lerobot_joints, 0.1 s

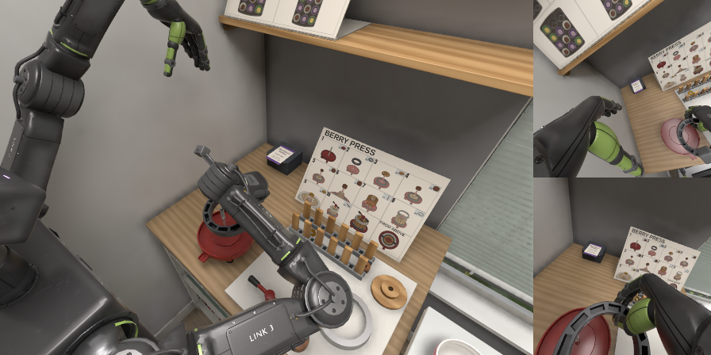R joints 80 32 -60 120 53 -103 95, 475 -71 1103, 9 30 -95, 96 -28 0, 14, tips 15 31 124, 24 59 125, 6 62 124, -10 43 56, -22 42 51. L joints 137 3 -86 29 96 -113 33, 499 92 1420, -22 -3 -97, -97 -9 22, 96, tips 15 12 123, 21 -106 124, 4 -106 125, -13 -107 122, -28 -104 102. Torso joints 439. Base. Camera 107 -417 1651, 58 43 -69, 58 -81 -2
{"right_j1.pos": 79.8, "right_j2.pos": 32.4, "right_j3.pos": -60.2, "right_j4.pos": 120.3, "right_j5.pos": 53.1, "right_j6.pos": -103.1, "right_j7.pos": 95.0, "right_grip.pos": 15, "right_thumb_x.pos": 14.6, "right_thumb_y.pos": 31.2, "right_thumb_z.pos": 124.4, "right_index_x.pos": 24.0, "right_index_y.pos": 58.6, "right_index_z.pos": 124.8, "right_middle_x.pos": 6.3, "right_middle_y.pos": 62.3, "right_middle_z.pos": 124.4, "right_ring_x.pos": -9.8, "right_ring_y.pos": 43.4, "right_ring_z.pos": 55.7, "right_little_x.pos": -22.1, "right_little_y.pos": 41.8, "right_little_z.pos": 50.6, "left_j1.pos": 137.0, "left_j2.pos": 3.0, "left_j3.pos": -86.2, "left_j4.pos": 29.2, "left_j5.pos": 95.9, "left_j6.pos": -112.9, "left_j7.pos": 32.8, "left_grip.pos": 100, "left_thumb_x.pos": 15.1, "left_thumb_y.pos": 12.0, "left_thumb_z.pos": 123.1, "left_index_x.pos": 21.1, "left_index_y.pos": -105.6, "left_index_z.pos": 124.2, "left_middle_x.pos": 4.0, "left_middle_y.pos": -106.2, "left_middle_z.pos": 125.3, "left_ring_x.pos": -12.5, "left_ring_y.pos": -106.9, "left_ring_z.pos": 121.5, "left_little_x.pos": -28.1, "left_little_y.pos": -104.4, "left_little_z.pos": 102.2, "t1.pos": 439.1, "forward.pos": 0.0, "left.pos": 0.0, "turn_left.pos": 0.0}

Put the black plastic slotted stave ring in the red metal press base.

{"right_j1.pos": 81.9, "right_j2.pos": 24.8, "right_j3.pos": -62.6, "right_j4.pos": 113.5, "right_j5.pos": 51.8, "right_j6.pos": -101.4, "right_j7.pos": 93.8, "right_grip.pos": 1, "right_thumb_x.pos": 18.6, "right_thumb_y.pos": 50.3, "right_thumb_z.pos": 118.2, "right_index_x.pos": 22.4, "right_index_y.pos": 50.9, "right_index_z.pos": 122.1, "right_middle_x.pos": 5.9, "right_middle_y.pos": 56.1, "right_middle_z.pos": 122.2, "right_ring_x.pos": -9.9, "right_ring_y.pos": 43.6, "right_ring_z.pos": 55.5, "right_little_x.pos": -21.5, "right_little_y.pos": 40.9, "right_little_z.pos": 51.3, "left_j1.pos": 136.9, "left_j2.pos": 3.1, "left_j3.pos": -86.2, "left_j4.pos": 29.3, "left_j5.pos": 95.9, "left_j6.pos": -112.9, "left_j7.pos": 32.8, "left_grip.pos": 100, "left_thumb_x.pos": 15.0, "left_thumb_y.pos": 12.0, "left_thumb_z.pos": 123.1, "left_index_x.pos": 21.1, "left_index_y.pos": -105.6, "left_index_z.pos": 124.2, "left_middle_x.pos": 4.0, "left_middle_y.pos": -106.2, "left_middle_z.pos": 125.3, "left_ring_x.pos": -12.6, "left_ring_y.pos": -106.9, "left_ring_z.pos": 121.5, "left_little_x.pos": -28.2, "left_little_y.pos": -104.3, "left_little_z.pos": 102.2, "t1.pos": 439.3, "forward.pos": 0.0, "left.pos": -0.1, "turn_left.pos": 0.0}
